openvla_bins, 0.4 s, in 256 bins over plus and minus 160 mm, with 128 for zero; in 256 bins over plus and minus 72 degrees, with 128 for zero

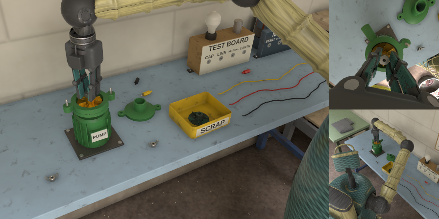R -209 -53 958, -5 79 61, 94 24 -23, 22. Camera 1519, 5 -79 -62

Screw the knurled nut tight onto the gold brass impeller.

128 128 128 125 193 180 27
